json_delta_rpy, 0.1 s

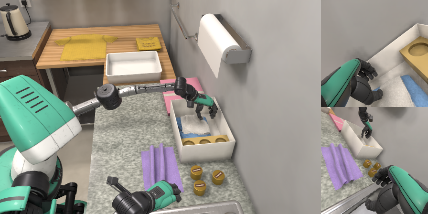R 565 -231 125, 14 17 -97, 79 57 22, 49, tips 15 14 124, 21 79 125, 4 79 125, -13 80 121, -28 82 109. L 839 190 86, 15 0 -99, -99 0 -15, 36, tips 15 -21 124, 21 -73 125, 4 -72 126, -12 -73 122, -27 -75 109. Base. Camera 498 -669 890, 11 76 -64, 99 -13 0

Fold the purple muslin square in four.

{"right": {"grip": 0.52}, "left": {"position": {"x": -4.1, "y": -0.5, "z": 11.5}, "rotation": {"roll": 0.0, "pitch": 0.3, "yaw": 0.0}}}
